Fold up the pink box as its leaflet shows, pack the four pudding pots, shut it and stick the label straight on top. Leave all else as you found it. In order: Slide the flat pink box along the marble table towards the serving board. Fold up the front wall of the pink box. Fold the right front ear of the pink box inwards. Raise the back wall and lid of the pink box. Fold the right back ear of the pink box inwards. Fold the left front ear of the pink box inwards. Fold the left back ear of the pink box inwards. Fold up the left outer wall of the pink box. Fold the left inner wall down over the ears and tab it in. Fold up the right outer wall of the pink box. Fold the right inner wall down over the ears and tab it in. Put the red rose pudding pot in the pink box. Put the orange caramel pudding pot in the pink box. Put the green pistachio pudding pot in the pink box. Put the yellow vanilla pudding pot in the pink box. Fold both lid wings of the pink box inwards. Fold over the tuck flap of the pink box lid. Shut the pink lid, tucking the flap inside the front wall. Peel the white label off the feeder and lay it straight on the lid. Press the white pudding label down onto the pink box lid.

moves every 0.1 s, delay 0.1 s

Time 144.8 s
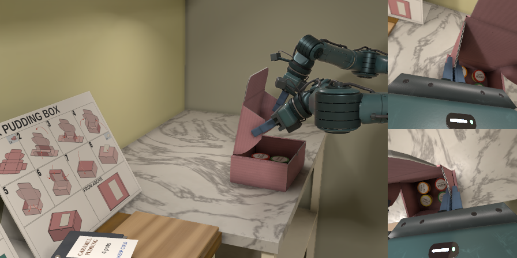C516 R565592619461590517542501591002e643560657 L543594573422556528533499595002e572555485

R509509497502503507500 L504511497505497512500
R509510497502501507500 L504512496505498512500
R509511498502500507500 L503512496505499513500
R509512498502500507500 L503513496504499513500
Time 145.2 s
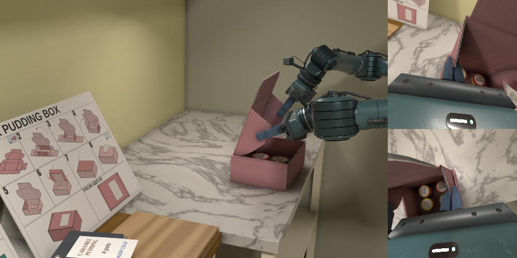C516 R568595617447582524544502590003e647564659 L546597572413539529530496595003e572561486

R509513499502499507500 L502514496504500513500e502514504
R509514499502499507500 L502514496504500514500
R508514499502499507500 L502515496504500513500
R508513499502499506506 L501514496503500512500
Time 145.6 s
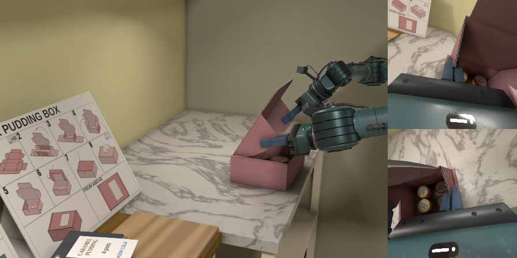C516 R571600616434570528542503591003e652569661 L548601571407518533533496594003e573568487

R506509500500499502500 L500511497501499507500
L498507498500499502500
R502503501
hold
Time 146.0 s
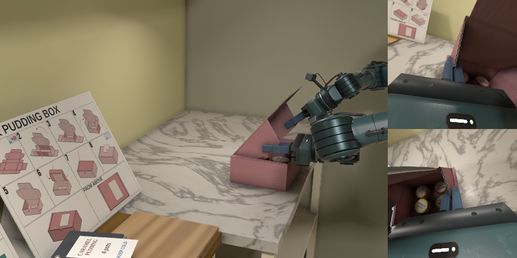C516 R573602616430565529540502592003e653571662 L549603570407508535535496594002e574570488

hold
hold
R502502501497500498527
hold
R501501500498500498500
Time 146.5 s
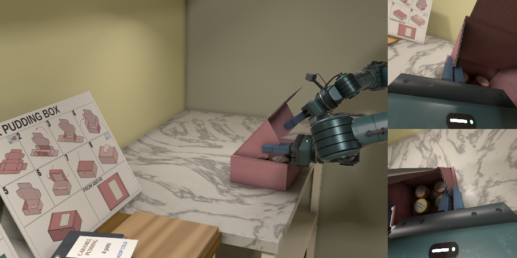C516 R573603616430566529541503591016e654571662 L549604570407507535535496594002e574570488

R499501499
hold
hold
hold
hold
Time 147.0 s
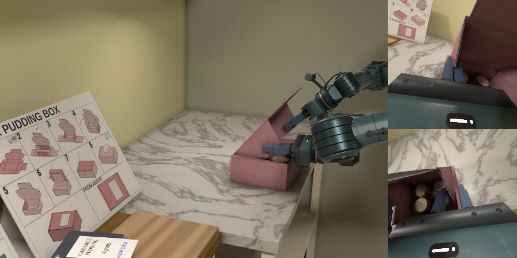C516 R573603616431567528541503591030e653571662 L549604570407507535535496594002e574570488

R508492497
R523477492500499499500e503486505
R527471495502495497535
R519476505504489494500
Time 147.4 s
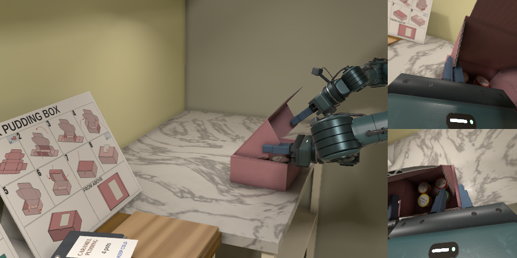C516 R581595614431567527538502593030e655566664 L549604570407507535535496594002e574570488

R510483514505485491500
R506486517505484491500
R505487517506484491500
R505487517506484491500
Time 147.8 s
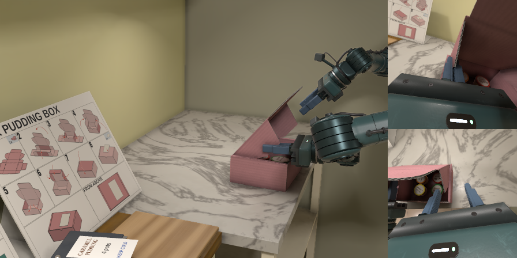C516 R584588620435574517515490598065e665559670 L549604570407507535535496594002e574570488

R504488517505484491500
R503488516505484491500
R500488513506484491500
R496488511506484491500
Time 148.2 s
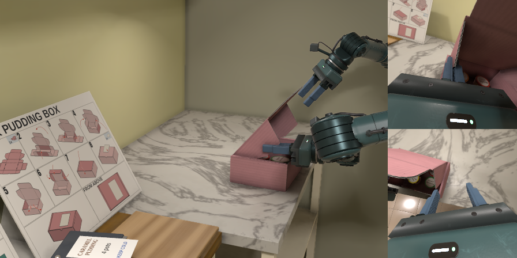C516 R586583627442581509489482598065e671554672 L549604570407507535535496594002e574570488

R492489508506484491500
R488489505506484492500
R485490503506484491500
R482490500506484491500
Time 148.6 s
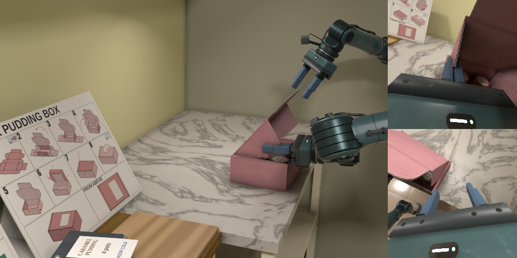C516 R581578629452588503464477590065e666550670 L549604570407507535535496594002e574570488

R479491499506484491500
R479491499506484492500
R479490498505484492500e474485486
R479491497505484491500e472484483
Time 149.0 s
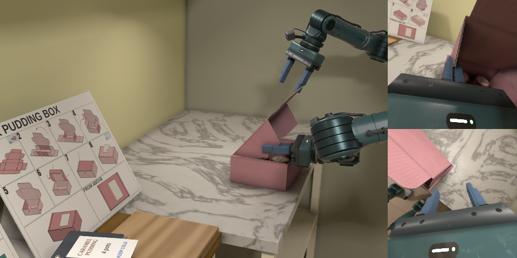C516 R572574629463593500440476577065e654545665 L549604570407507535535496594002e574570488

R479492493506485491500e470487480
R480494486506484492500
R483496475506484492500
R485499463506484492500
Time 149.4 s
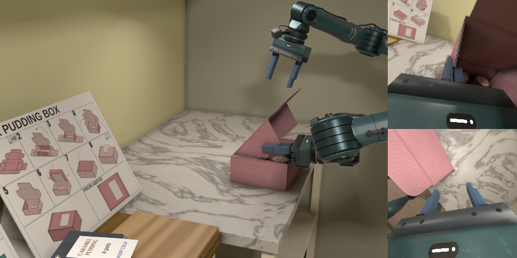C516 R565571622476597501421480558065e641540655 L549604570406507535535496594002e574570488

R485501454506484492500
R486502452506484492500
R489502463504488493500
R495501482
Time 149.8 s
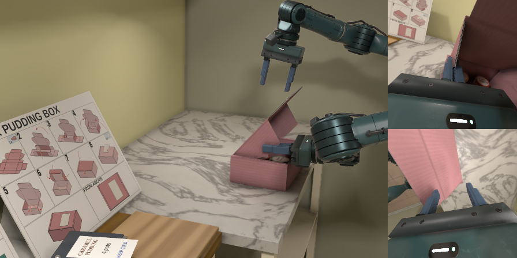C516 R559571603487599505408486538065e628537639 L549604570407507535535496594002e574570488

hold
hold
R499500501500500500500
hold
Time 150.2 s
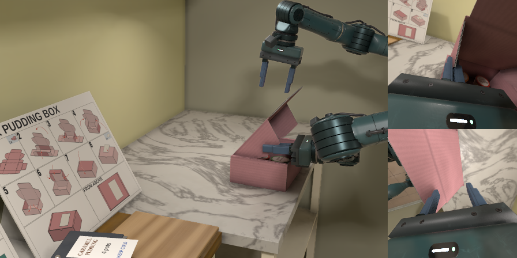C516 R559571603487599505408486537065e627537638 L549604570407507535535496594002e574570488

R499501500
hold
hold
R499501500
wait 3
R505509493500502500500
R511517487500503500500
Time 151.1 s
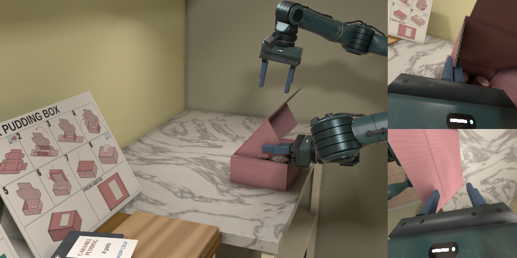C516 R559571602487599505408486537065e627538638 L549604570407507535535496594002e574570488

R514522487500503500500e504507508
R513525489500502500496e504509508
R509530491
R503533495500501501496
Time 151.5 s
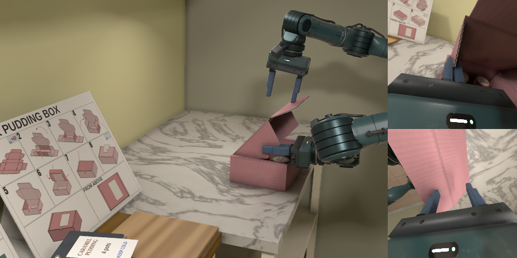C516 R565580598487599506410486540060e629542641 L549604570406506535534496594003e574571488

R496532499501500504500
R491530502502500506496 L498501500498499498518
R493521501502500504500
R496511501501500502496
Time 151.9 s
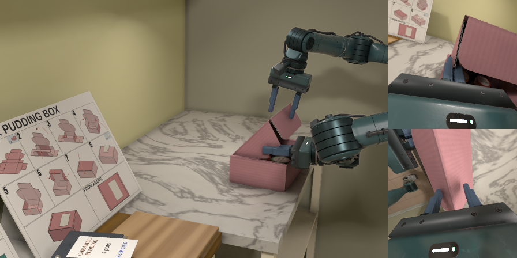C516 R564591598482598508410480540052e629547643 L549605570406507534534496594009e574571488

hold
R497506501500500501496
hold
L503498500
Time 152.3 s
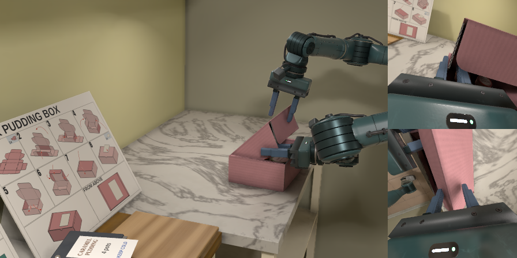C516 R564591597482598509410480540045e629547643 L548605570406509534534497594021e574571488

L516497494500501500500e500499499
L531495487500502500500e501502496
L538495483500502500500e501504495
L535497482500504499500e503508488
